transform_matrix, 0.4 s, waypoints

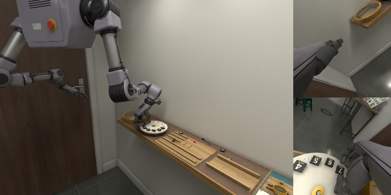R 231 -310 27, -1 -11 -99, -65 76 -8, 17, tips 16 24 108, 23 68 110, 5 45 69, -11 40 62, -27 39 55. L 241 239 108, 0 0 -100, -82 57 -1, 29, tips 56 -104 75, 30 -143 96, 5 -153 102, -20 -145 97, -44 -123 85. Base. Camera -602 -667 466, 89 36 -28, 37 -93 0
right matrix: -0.760 -0.650 -0.006 0.231 -0.645 0.756 -0.108 -0.310 0.075 -0.079 -0.994 0.027; gripper: 0.017; thumb: 0.016 0.024 0.108; index: 0.023 0.068 0.110; middle: 0.005 0.045 0.069; ring: -0.011 0.040 0.062; little: -0.027 0.039 0.055
left matrix: -0.568 -0.823 0.005 0.241 -0.823 0.568 -0.002 0.239 -0.001 -0.005 -1.000 0.108; gripper: 0.029; thumb: 0.056 -0.104 0.075; index: 0.030 -0.143 0.096; middle: 0.005 -0.153 0.102; ring: -0.020 -0.145 0.097; little: -0.044 -0.123 0.085
base: 0.000 0.000 0.000

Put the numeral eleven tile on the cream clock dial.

right matrix: -0.760 -0.650 -0.006 0.231 -0.645 0.756 -0.109 -0.310 0.075 -0.079 -0.994 0.031; middle: 0.005 0.044 0.074; ring: -0.011 0.040 0.066; little: -0.027 0.038 0.059
left thumb: 0.055 -0.104 0.075; index: 0.030 -0.143 0.097; middle: 0.005 -0.153 0.103
